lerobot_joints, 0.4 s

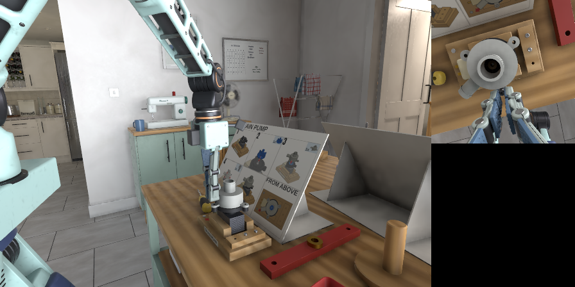R joints 41 53 65 113 -60 58 -137, 476 58 133, 0 -1 -100, 21 -98 1, 8. Torso joints 370. Base. Camera 362 -501 374, 22 95 -20, 97 -23 -4
{"j1.pos": 40.6, "j2.pos": 53.2, "j3.pos": 65.2, "j4.pos": 112.6, "j5.pos": -60.3, "j6.pos": 57.7, "j7.pos": -137.1, "grip.pos": 6, "t1.pos": 369.6, "forward.pos": 0.0, "left.pos": 0.0, "turn_left.pos": 0.0}

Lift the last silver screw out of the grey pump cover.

{"j1.pos": 47.4, "j2.pos": 55.7, "j3.pos": 68.3, "j4.pos": 107.1, "j5.pos": -59.9, "j6.pos": 63.4, "j7.pos": -154.8, "grip.pos": 0, "t1.pos": 369.5, "forward.pos": 0.0, "left.pos": 0.0, "turn_left.pos": 0.0}
